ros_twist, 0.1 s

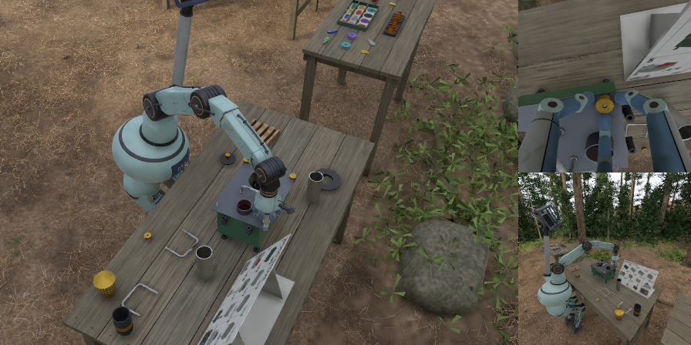R 561 -279 193, 1 0 -100, -63 -78 -1, 35, tips 0 -26 146, 22 13 146, -22 13 146. Base. Camera 955 -1329 1575, -27 65 -71, 90 42 5

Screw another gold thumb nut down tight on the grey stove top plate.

twist: {linear: {x: 0.000, y: 0.000, z: 0.000}, angular: {x: 0.00, y: 0.00, z: 0.05}}
gripper: {position: 0.035}
thumb: {thumb_x: 0.000, thumb_y: 0.000, thumb_z: 0.000}
index: {index_x: 0.000, index_y: 0.000, index_z: 0.000}
middle: {middle_x: 0.000, middle_y: 0.000, middle_z: 0.000}
cmd_vel: {linear: {x: 0.000, y: 0.000}, angular: {z: 0.00}}
